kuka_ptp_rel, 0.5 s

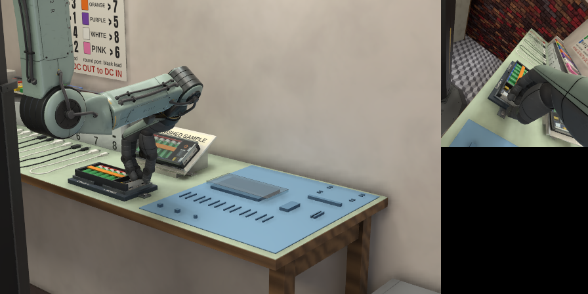R joints -62 -5 101 38 -97 -89, 122 339 52, -1 0 -100, -90 43 1, 12, tips 19 40 149, 31 71 150, 8 72 149, -13 48 80. Torso joints 800. Camera 739 -1201 596, -25 93 -28, 96 26 0

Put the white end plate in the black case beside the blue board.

PTP_REL {A1 0.06, A2 0.26, A3 -1.87, A4 -0.07, A5 1.18, A6 -0.98}
GRIP(14.1)
SET_index({index_x 0.6, index_y 2.1, index_z 0.5})
